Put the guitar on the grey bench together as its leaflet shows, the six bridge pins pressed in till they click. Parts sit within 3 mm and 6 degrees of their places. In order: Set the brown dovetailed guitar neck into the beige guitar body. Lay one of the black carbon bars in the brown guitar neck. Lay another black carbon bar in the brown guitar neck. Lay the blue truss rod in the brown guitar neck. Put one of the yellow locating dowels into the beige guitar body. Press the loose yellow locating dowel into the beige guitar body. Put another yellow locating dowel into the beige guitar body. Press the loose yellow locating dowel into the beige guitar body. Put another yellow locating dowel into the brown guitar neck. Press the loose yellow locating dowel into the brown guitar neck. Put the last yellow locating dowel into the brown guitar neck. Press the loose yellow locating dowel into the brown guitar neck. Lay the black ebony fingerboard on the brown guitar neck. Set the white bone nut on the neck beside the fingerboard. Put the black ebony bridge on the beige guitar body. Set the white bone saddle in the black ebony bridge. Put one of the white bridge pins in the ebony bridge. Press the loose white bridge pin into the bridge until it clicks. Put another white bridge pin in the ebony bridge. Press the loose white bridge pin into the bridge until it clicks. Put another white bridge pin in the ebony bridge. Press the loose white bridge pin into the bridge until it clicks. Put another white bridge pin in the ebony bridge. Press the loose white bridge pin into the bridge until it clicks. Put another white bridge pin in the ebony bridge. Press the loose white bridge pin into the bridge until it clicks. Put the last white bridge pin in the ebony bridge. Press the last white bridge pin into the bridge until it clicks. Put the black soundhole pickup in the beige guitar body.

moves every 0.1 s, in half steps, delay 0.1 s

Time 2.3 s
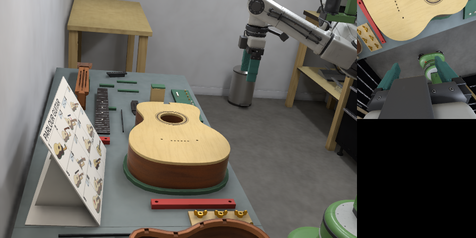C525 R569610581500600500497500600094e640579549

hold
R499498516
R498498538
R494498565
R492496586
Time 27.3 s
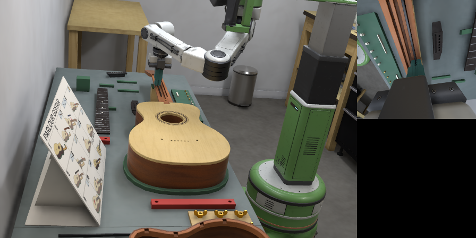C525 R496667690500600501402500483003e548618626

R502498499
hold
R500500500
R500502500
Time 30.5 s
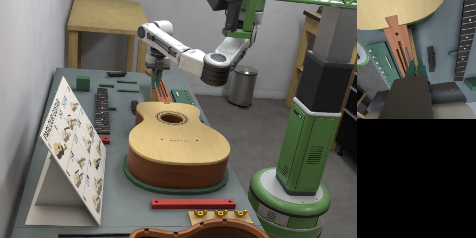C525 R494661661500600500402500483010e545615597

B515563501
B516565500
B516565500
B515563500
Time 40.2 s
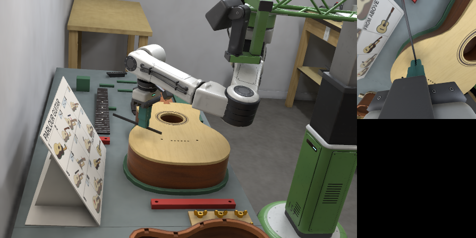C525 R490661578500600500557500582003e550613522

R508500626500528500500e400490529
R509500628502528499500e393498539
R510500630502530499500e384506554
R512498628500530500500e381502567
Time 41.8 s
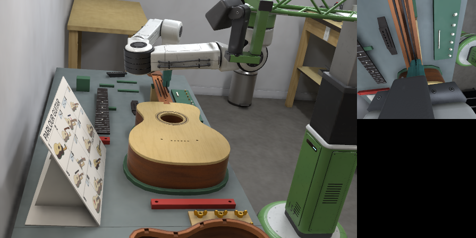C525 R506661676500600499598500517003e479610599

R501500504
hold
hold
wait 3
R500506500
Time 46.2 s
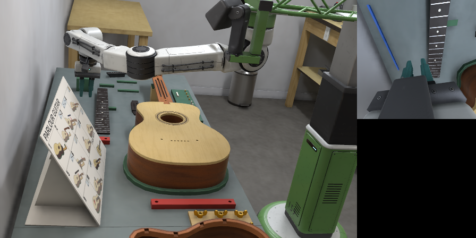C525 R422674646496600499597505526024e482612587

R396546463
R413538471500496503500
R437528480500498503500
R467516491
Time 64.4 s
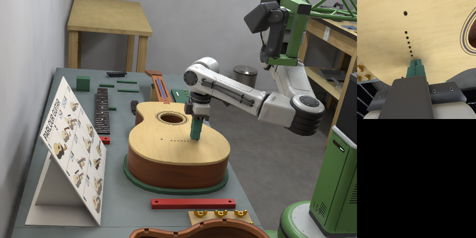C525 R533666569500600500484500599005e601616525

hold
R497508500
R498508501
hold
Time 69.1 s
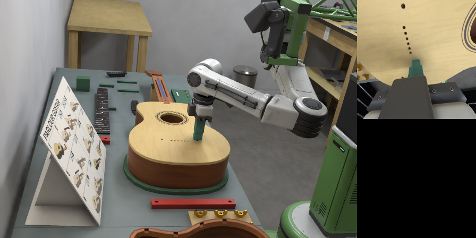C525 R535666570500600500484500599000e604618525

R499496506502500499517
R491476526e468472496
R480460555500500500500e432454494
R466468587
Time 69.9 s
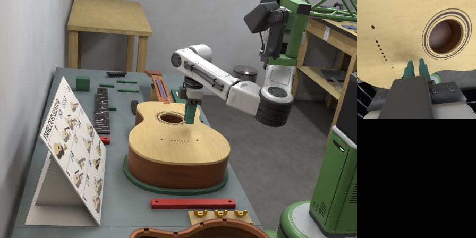C525 R525661596500600500484500599017e567612530

R464500623e360486569
R471500626
R478500628
R480498629
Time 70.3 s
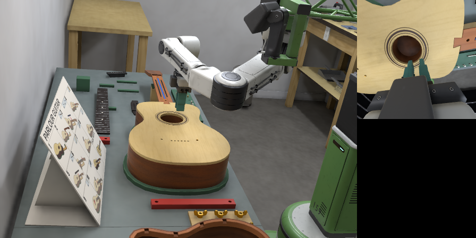C525 R518661622500600500484500599017e539611547

R482500628e398496609
R486500630
R493500629
R500502629
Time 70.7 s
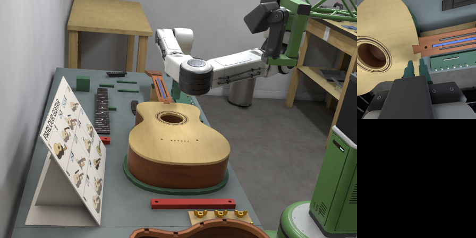C525 R515661650500600500484501599017e519610571

R508504629e444500622
R512506628e455498627
R515512626e467504626
R522526622e477510621
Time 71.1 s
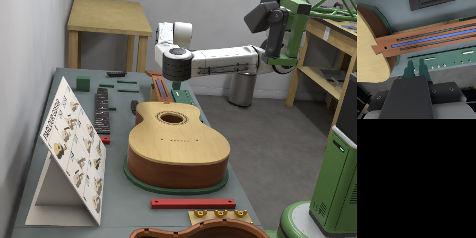C525 R517662677500600499484501599017e509611599

R528540617
R533548613
R536550614
R538552613e515524614
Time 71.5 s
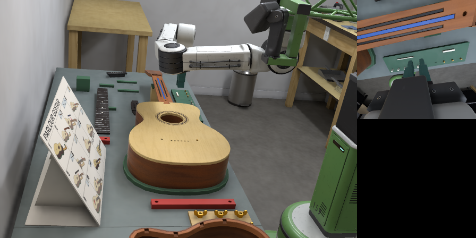C525 R523670701501600499484501599017e509616624

R535550610501498502500e521520610
R528540588e522518587
R520530564e518512561
R509514533
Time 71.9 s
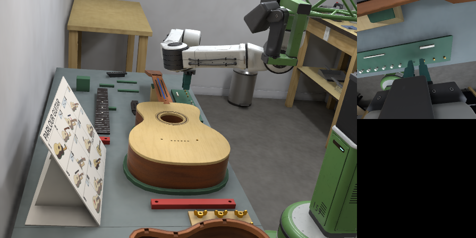C525 R530680722500600499483501599017e513619643

R504504512
hold
hold
R499500498
hold
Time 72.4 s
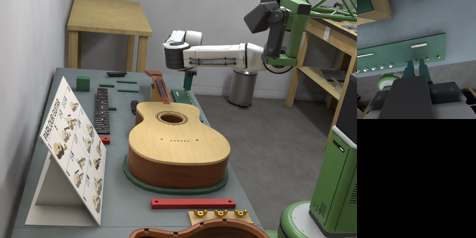C525 R531681725500600500483500599017e513619644

hold
R499500498
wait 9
R503498500
hold
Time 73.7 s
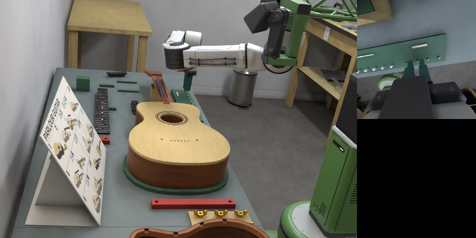C525 R531681725500600500483500599017e513619644

hold
R500500500
hold
R500506500
R500520500
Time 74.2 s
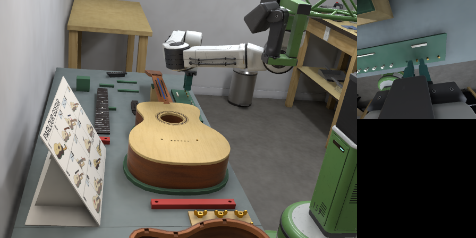C525 R531681725500600500483500599017e513620644

R503532500
R503536500
R503532500
R502522499
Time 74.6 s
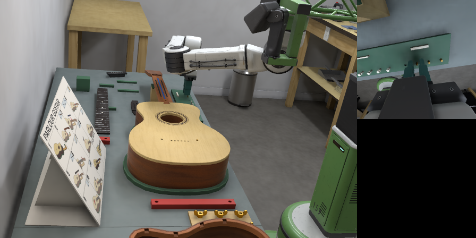C525 R531688725500600500483500599017e514624644

R500510500
R500502500
hold
hold
hold
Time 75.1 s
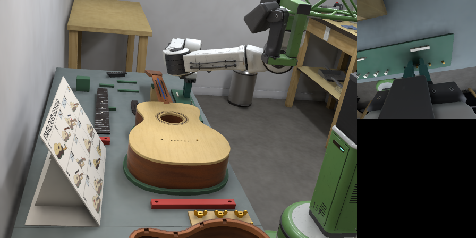C525 R531690725500600500483500599017e515625644

R497498500
R497498500500500500483
R497500500
hold
hold
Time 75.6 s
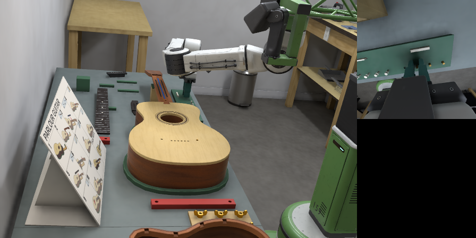C525 R531690725500600500483500599006e515625644

hold
hold
R500496500
R500478500
R500456493
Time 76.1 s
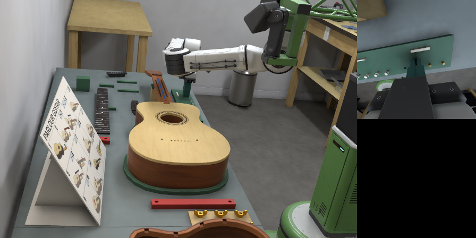C525 R531689725500600500483500599005e514624644

R495436462e481466462
R488428428e472460429
R481432401e473466402
R482444388499500498500e480476392
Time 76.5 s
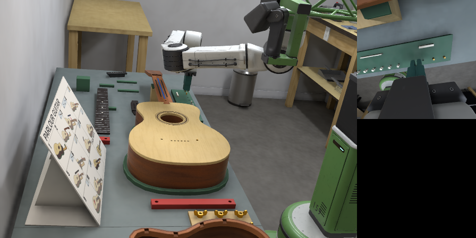C525 R529676715499600501483499599005e510617631

R482454381e488480382
R480462377e496484376
R479468376e505484372
R480474375e516490374
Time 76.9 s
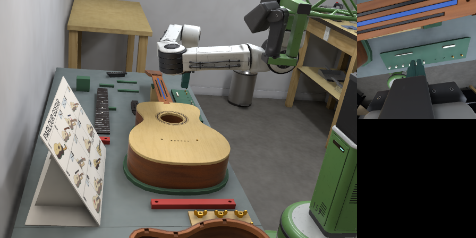C525 R525667690500600501483499599005e508613606

R480478375e527492371
R480480375e537488371
R479482373e548486371
R479484373e559488375
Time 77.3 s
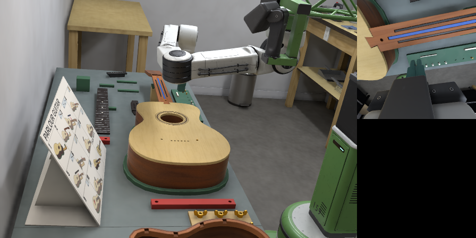C525 R521662664500600500483500599005e516611578

R479490376e569490378
R479494376
R480498375
R479500373
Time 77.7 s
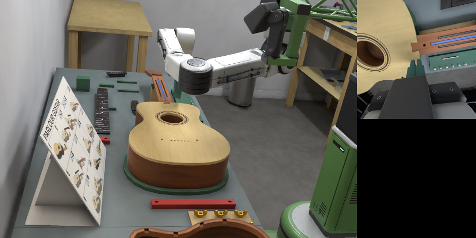C525 R516660637500600500483500599005e532610553

R479500373e599494411
R479500373
R480500375e597506437
R479500376e590516451
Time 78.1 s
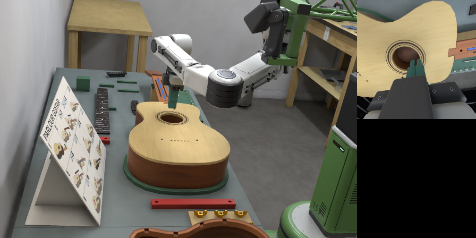C525 R511660610500600500483500599005e553610537

R479500376e587502456
R477500374
R479498373e570508475
R481498379
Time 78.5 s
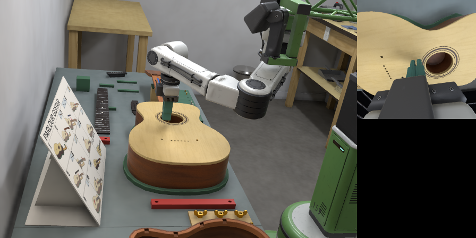C525 R507660584500600500483500599005e570612529

R484500401
R488500428
R492500461
hold
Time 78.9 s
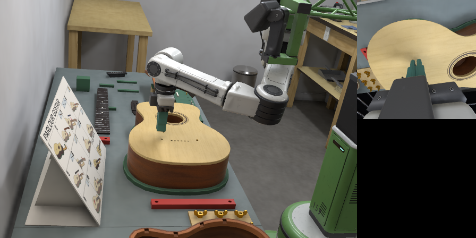C525 R504660565500600500483500599005e577612527

hold
hold
hold
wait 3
R500508500
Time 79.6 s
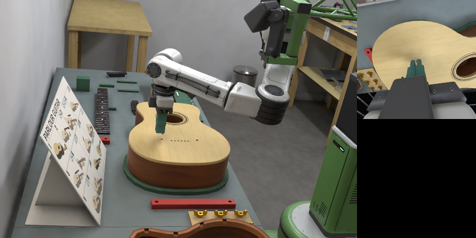C525 R503661564500600500483500599005e576612527

R498516501
R498520501
R498518501
R500514500
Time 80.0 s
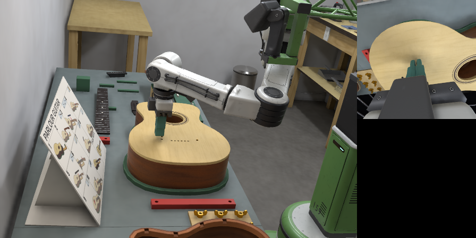C525 R503664565500600500483500599005e576614528

R500510500
R502506499
R503504500
R503504500
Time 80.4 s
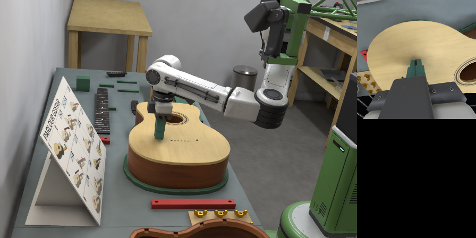C525 R503666565500600500483500599005e577615528

R502504499
R500506500
hold
R498508501
R500508503
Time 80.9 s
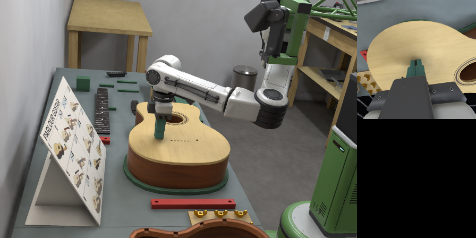C525 R503666565500600500483500599005e576615528

R501510502
hold
R500512500
hold
hold
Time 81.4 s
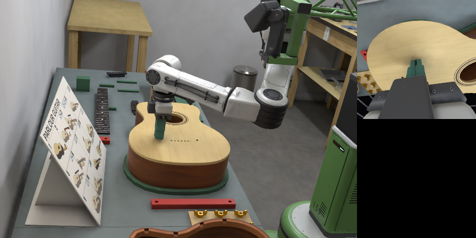C525 R503666565500600500483500599005e576615528

hold
R500500500
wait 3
R500500500500500500510
R500500500500500500508
hold
hold
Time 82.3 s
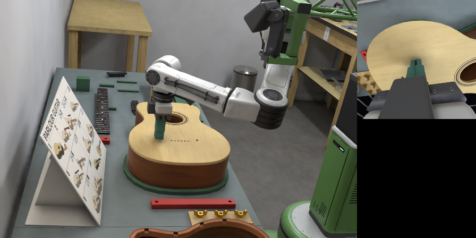C525 R503666564500600500483500599009e576615528

hold
hold
R504496502
R512488504
R517484503
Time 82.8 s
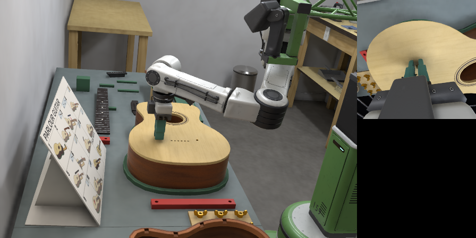C525 R504666565500600500483500599013e577615528

R511488502
R503496500
hold
R500500500500500500488
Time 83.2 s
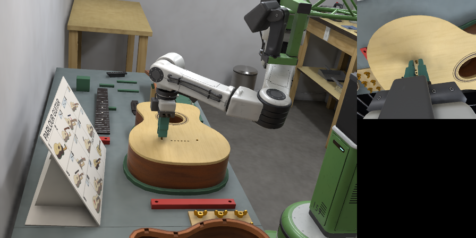C525 R505664565500600500483500599013e578615527

hold
hold
hold
hold
hold
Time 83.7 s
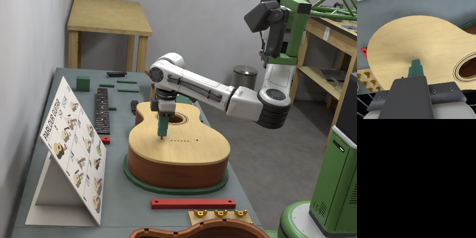C525 R505664565500600500483500599000e578615527

R500502500
R500508500
R501516502
R501520502
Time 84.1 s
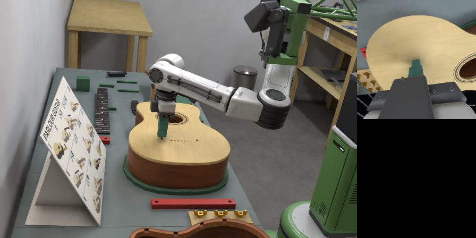C525 R505665565500600500483500599000e578615527

R501524502
R503530500
R503536500
hold
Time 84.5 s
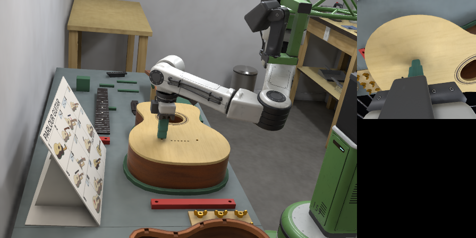C525 R506666565499600500483500599000e579617528

hold
R501512502
R502498506500500497517
R504476527
R509460555e477478502
